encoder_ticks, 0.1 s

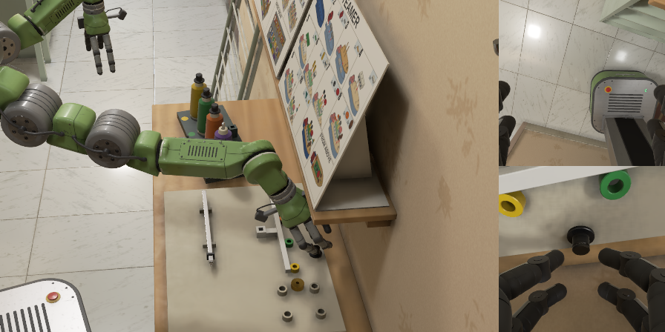R joints 30 42 21 28 22 -68 -77, 717 -549 55, 50 -24 -83, 43 90 0, 31, tips 18 -23 147, 18 23 147, -18 23 147, -18 -23 146. L joints 18 -34 96 54 70 -159 142, 427 308 127, 0 0 -100, 0 -100 0, 126, tips 18 74 147, 18 -74 147, -18 -74 147, -18 74 147. Torso joints 732. Base. Camera 123 -1537 1144, 31 73 -61, 92 -38 1
2387,2531,2293,2365,2295,1274,1177,31,18,-23,147,18,23,147,-18,23,147,-18,-23,146,2252,1666,3146,2661,2842,238,3661,126,18,74,147,18,-74,147,-18,-74,147,-18,74,147,732,0,0,2048

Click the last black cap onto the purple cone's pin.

2388,2575,2234,2335,2279,1329,1157,31,18,-23,147,18,24,147,-18,23,146,-18,-23,146,2253,1665,3146,2662,2842,237,3661,126,18,74,147,18,-74,147,-18,-74,147,-18,74,147,732,0,0,2048
